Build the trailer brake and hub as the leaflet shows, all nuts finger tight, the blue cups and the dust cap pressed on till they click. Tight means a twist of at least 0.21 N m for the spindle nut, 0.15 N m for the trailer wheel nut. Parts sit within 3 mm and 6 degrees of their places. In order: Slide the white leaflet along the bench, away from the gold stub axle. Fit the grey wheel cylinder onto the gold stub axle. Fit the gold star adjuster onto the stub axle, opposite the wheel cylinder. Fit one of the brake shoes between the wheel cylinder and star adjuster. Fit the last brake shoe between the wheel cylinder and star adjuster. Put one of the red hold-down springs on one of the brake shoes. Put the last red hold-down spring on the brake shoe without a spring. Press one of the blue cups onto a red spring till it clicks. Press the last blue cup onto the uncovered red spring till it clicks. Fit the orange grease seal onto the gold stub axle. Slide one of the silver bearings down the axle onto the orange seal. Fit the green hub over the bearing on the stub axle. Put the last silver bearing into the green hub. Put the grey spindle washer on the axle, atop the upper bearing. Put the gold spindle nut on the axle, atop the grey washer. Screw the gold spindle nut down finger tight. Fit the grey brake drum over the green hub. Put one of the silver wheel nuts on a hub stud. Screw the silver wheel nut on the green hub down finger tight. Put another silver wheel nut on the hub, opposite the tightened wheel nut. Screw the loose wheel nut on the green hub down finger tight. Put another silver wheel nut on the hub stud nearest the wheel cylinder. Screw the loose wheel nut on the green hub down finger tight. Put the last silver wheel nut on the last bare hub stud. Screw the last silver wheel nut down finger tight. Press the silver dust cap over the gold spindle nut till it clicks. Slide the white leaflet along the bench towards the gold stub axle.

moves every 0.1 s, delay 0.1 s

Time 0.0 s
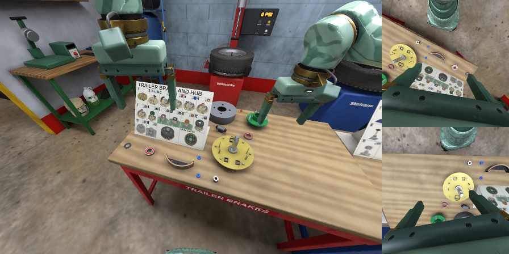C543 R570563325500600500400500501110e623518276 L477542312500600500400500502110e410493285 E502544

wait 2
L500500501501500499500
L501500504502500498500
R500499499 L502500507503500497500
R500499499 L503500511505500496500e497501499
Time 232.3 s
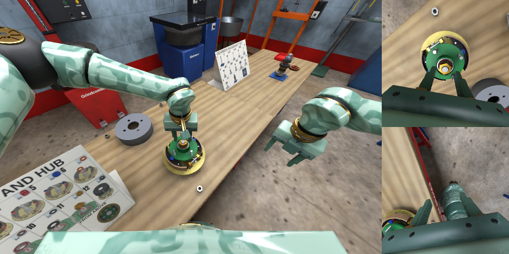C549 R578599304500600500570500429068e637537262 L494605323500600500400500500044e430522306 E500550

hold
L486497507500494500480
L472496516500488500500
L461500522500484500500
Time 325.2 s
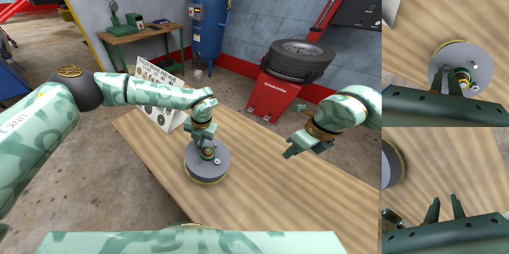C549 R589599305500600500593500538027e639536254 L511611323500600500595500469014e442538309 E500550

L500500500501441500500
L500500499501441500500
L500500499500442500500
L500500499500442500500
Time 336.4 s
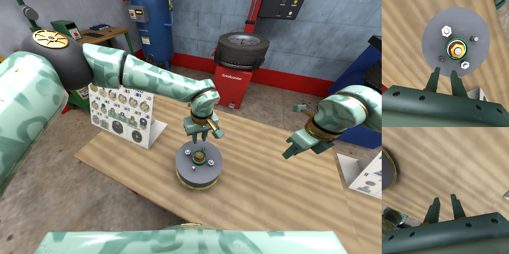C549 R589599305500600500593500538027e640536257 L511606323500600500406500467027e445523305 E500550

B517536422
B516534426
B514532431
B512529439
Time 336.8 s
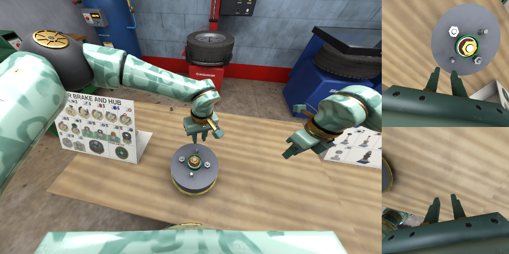C549 R589599305500600500593500538027e640536257 L511606323500600500406500467027e445523305 E500550

B511525448
B509520457
B506515468
B504509480
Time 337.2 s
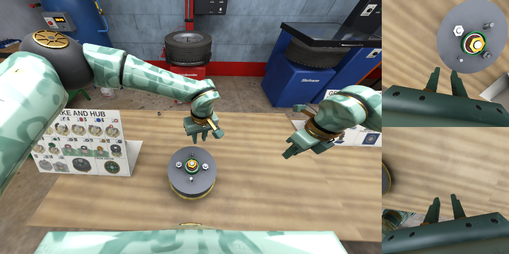C549 R589599305500600500593500538027e640536255 L511606323500600500406500467027e446523306 E500550

B502504491
B499504492
B497507485
B495512473
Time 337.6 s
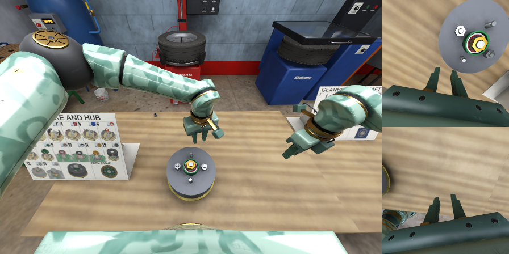C549 R589600305500600500593500538027e639536255 L511606322500600500406500467027e445523307 E500550

B493517462
B491522451
B489527442
B488530434
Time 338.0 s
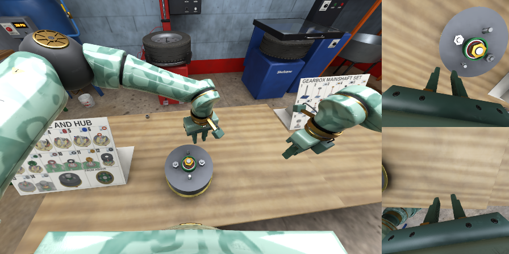C549 R589599305500600500593500538027e639536254 L511606323500600500406500467027e446523307 E500550

B488533427
B488535423
B487537420
B486537420
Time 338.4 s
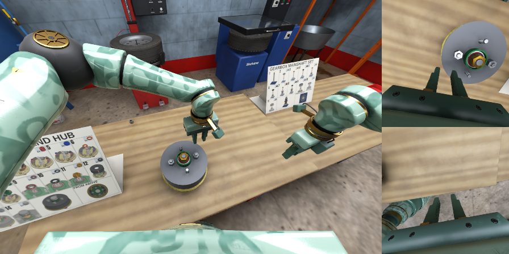C549 R589599305500600500593500538027e640536259 L511606323500600500406500467027e445523307 E500550

B486536421
B487535423
B488533428
B489530434
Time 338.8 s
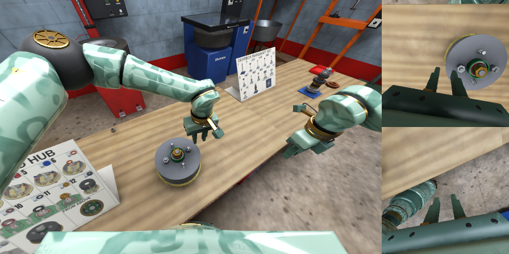C549 R589599305500600500593500538027e639536254 L511606323500600500406500467027e446523308 E500550

B490527442
B491522451
B493517462
B495512473
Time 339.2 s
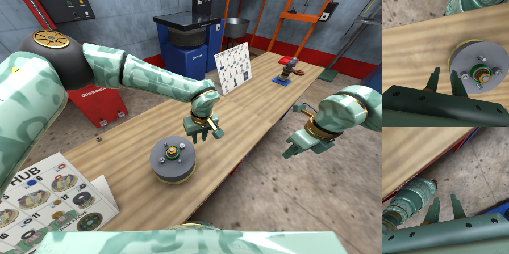C549 R589599305500600500593500538027e640536254 L511606323500600500406500467027e446523308 E500550

B497507485
hold
hold
hold
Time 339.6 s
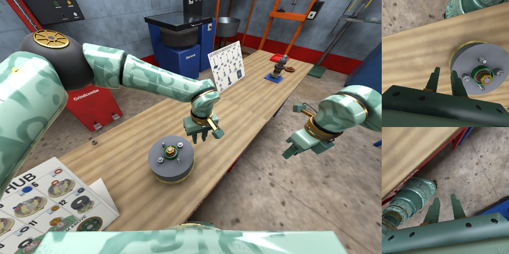C549 R589599305500600500593500538027e639536254 L511606323500600500406500467027e446523308 E500550

L483499503500497500508
L465497506500493500500
L453497509500491500500
L449498510500491500500
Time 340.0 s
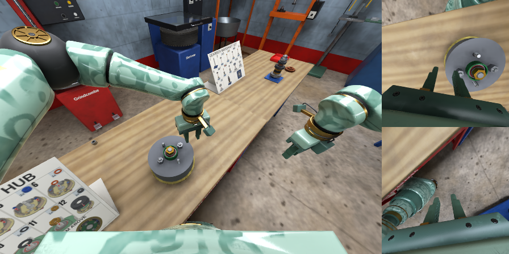C549 R589599305500600500593500538027e639536254 L502605324500600500408500461035e439522307 E500550

L448500510500490500500
L448503510500490500500
L448507511499490501500
L448510510499490501500
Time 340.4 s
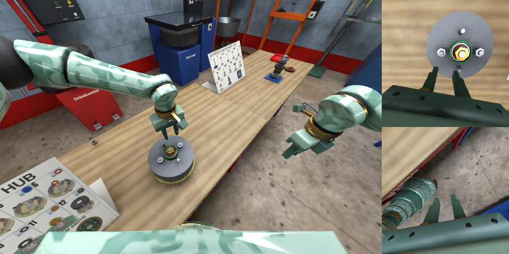C549 R589599305500600500593500538027e639536254 L482605328501600501414501450035e421520304 E500550

L449510510500490501500
L449510510500490500500
L448510510500490500500
L448511510500490501500
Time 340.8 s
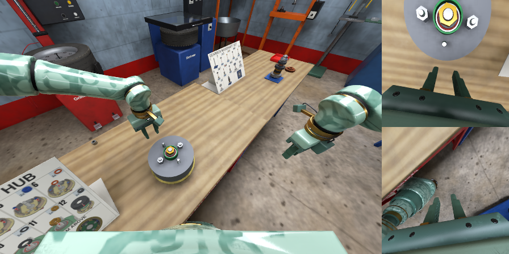C549 R589599305500600500593500538027e639536254 L458610333501600500423500436035e406523298 E500550

L449511510500491501500
L449510510500491501500
L449510510500490501500e476514483
L449510510500490500500
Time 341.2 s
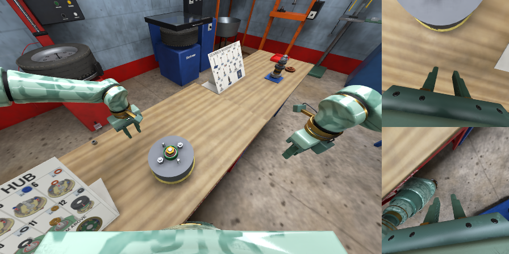C549 R589599305500600500593500538027e639536254 L439614337500600500432500427035e394526290 E500550

L448511510500490500500
L448510511501490501500
L449511510500490501500
L449510510500490501500
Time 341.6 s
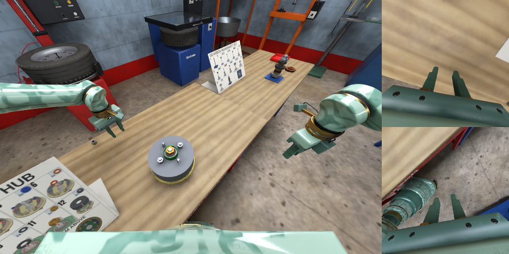C549 R589599305500600500593500538027e640536254 L417618341500600500443500418035e386531284 E500550

L449510510500490500500
L449510510501490500500
L449510510501490501500
L451511509500491501500
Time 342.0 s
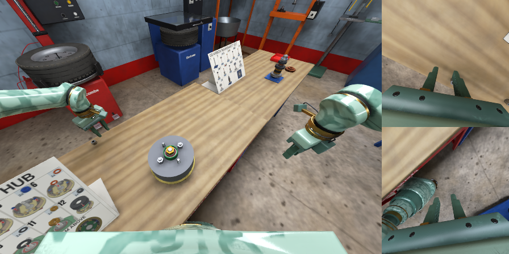C549 R589599305500600500593500538027e640536254 L395623345501600500456500410035e384536281 E500550

L461514508500493501500
L473515506501495501500
L486510503501497501500
hold
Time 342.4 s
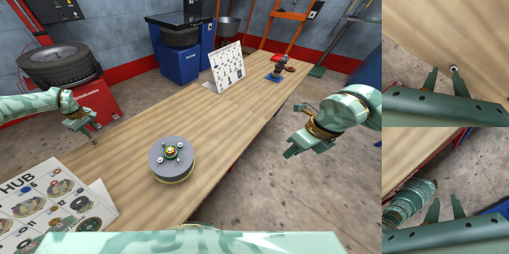C549 R589599305500600500593500538027e640536254 L377629348500600500467500406035e386542284 E500550

hold
hold
L500500500
hold
L498498496500498500500
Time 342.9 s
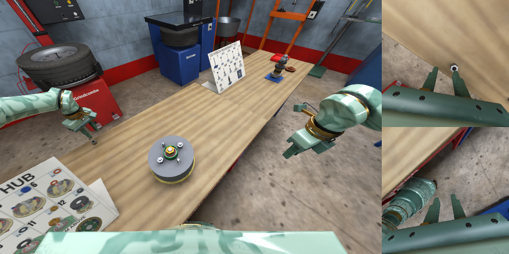C549 R589599305500600500593500538027e639536254 L377630348500600500467500406035e387543284 E500550

L495494488500495500500
L493495484500493500500
L494501485500494500500
L496505490500496500500
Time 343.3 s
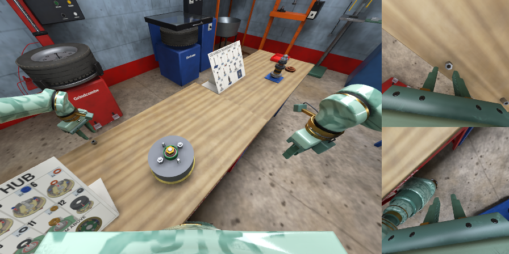C549 R589599305500600500593500538027e640536254 L375628344500600500474500403035e383541280 E500550

hold
hold
hold
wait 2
L501499501
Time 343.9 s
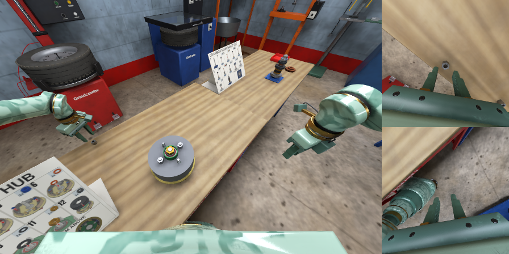C549 R589599305500600500593500538027e639536254 L374630342500600500476500403035e382541278 E500550

hold
hold
hold
L499511498
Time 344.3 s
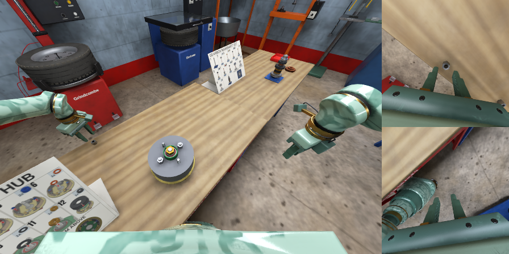C549 R589599305500600500593500538027e639536254 L375629343500600500476500403035e382541279 E500550

L499522498500500499500
L500525498
L501521499
L500512499
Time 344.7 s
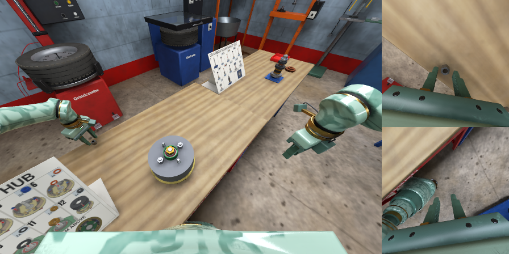C549 R589599305500600500593500538027e640536254 L374637342501600500476500403035e384546280 E500550

hold
hold
L500499500500500500465
hold
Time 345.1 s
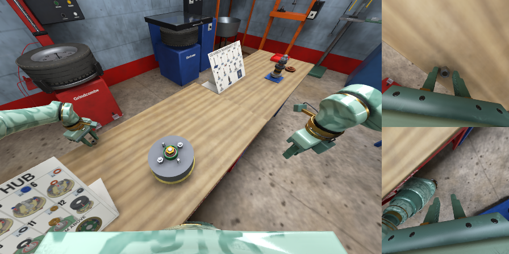C549 R589599305500600500593500538027e639536254 L374640342501600500476500403035e385548281 E500550

hold
hold
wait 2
L506486499500495500500
L515473497500489500500e491476492
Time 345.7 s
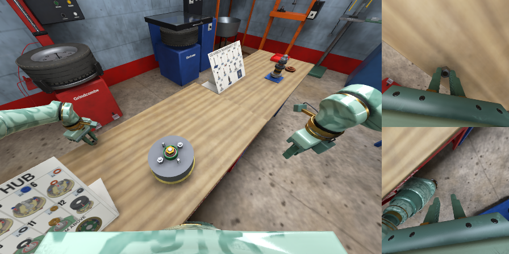C549 R589599305500600500593500538027e639536254 L375639342501600500477500403020e385548281 E500550

L530471494500480500500
L543478491500471500500
L549483491500467500500
L550483491500466500500
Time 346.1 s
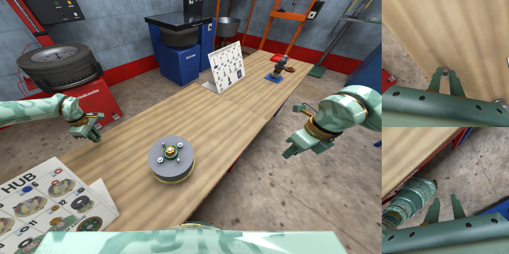C549 R589599305500600500593500538027e639536254 L388629340500600500510500401020e381539278 E500550

L550483491500466499500
L550483490500466499500
L551483490500466499500
L550483491500466500500
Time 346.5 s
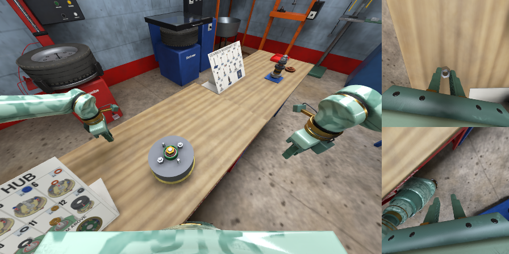C549 R589599305500600500593500538027e639536254 L410622336500600500556500417020e381534278 E500550

L550483491500466500500e511491512
L550483490500466499500e514492515
L550483491500466499500
L550483491500466499500
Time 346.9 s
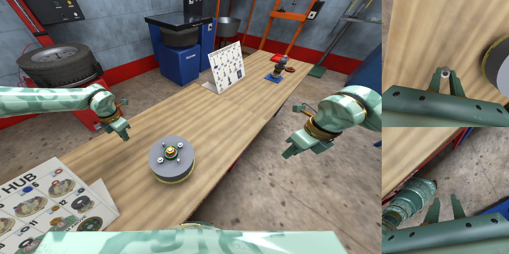C549 R589600305500600500593500538027e639536254 L431615332500600500589500454020e385531283 E500550

L550483491500466500500
L550483490500466500500
L550483490500466499500
L549483490500466499500
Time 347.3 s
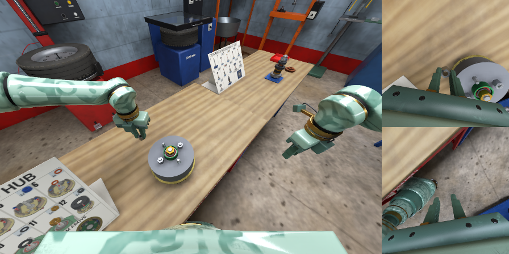C549 R589599305500600500593500538027e639536254 L449609329500600500600500496020e393530290 E500550

L549483490500466499500
L547487491500468500500
L534502493500477500500e525504514
L518517496500487499500
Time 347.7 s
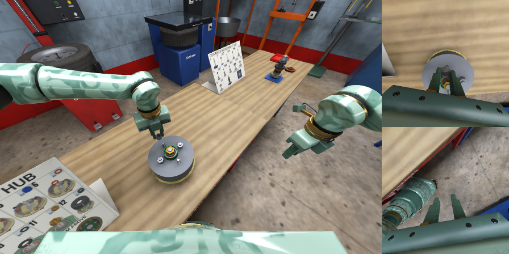C549 R589599305500600500593500538027e639536254 L472602325499600500588501547020e405530299 E500550

L506516499500495499500
hold
hold
hold
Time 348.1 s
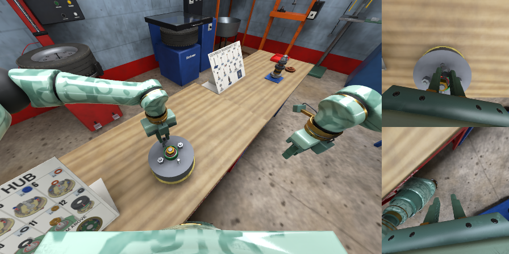C549 R589599305500600500593500538027e640536254 L475607325500600500584500554020e410533301 E500550

L498502498
L496504497
L497507497
L499509498
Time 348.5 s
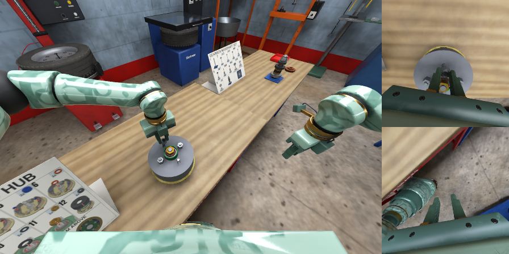C549 R589599305500600500593500538027e639536254 L474608324500600500584500553020e409533300 E500550

L500512499
L500516500499500500500
L499516499
hold
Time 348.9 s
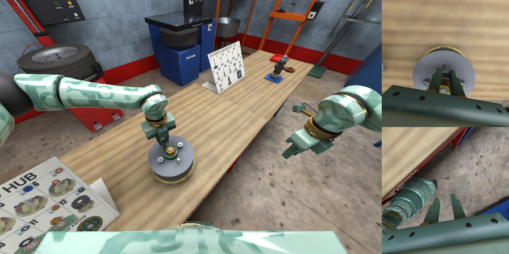C549 R589599306500600500593500538027e639536255 L474611324500600500584500554020e409535301 E500550

L499511500500500500500
hold
L499508500
L499501500
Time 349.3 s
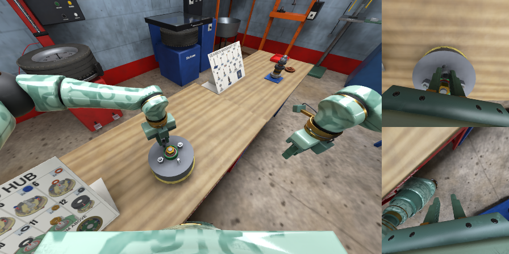C549 R589599306500600500593500538027e639536255 L474612324499600499584501554020e409535301 E500550

L499494500
L500487500
L500483499
L500488499
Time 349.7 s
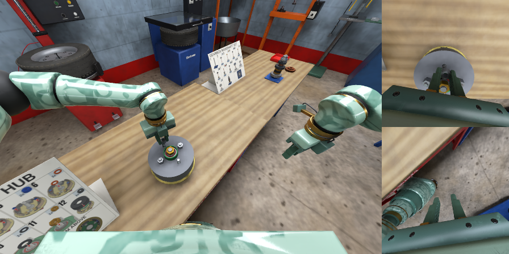C549 R589599305500600500593500538027e639536254 L474609324500600499584501554020e409534300 E500550

hold
hold
hold
L499501499500500498500
